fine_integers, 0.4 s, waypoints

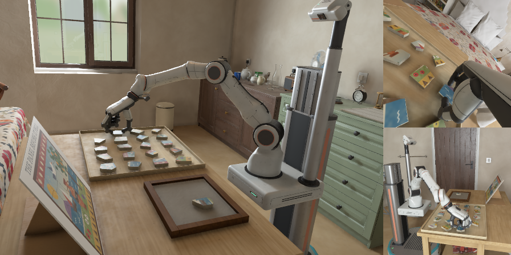R 617 -489 16, 3 0 -100, 100 2 3, 23, tips 24 36 155, 24 98 156, 9 62 101, -14 57 90, -30 56 81. Base. Camera 931 988 529, -42 -86 -30, -90 43 7
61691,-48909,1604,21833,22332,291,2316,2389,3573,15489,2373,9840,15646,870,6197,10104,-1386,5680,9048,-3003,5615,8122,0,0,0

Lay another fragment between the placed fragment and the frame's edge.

61685,-48922,3327,21832,22327,295,837,2489,4654,15158,2573,8740,15246,871,6200,9460,-1379,5792,8436,-2975,5769,7631,-13,-18,-1
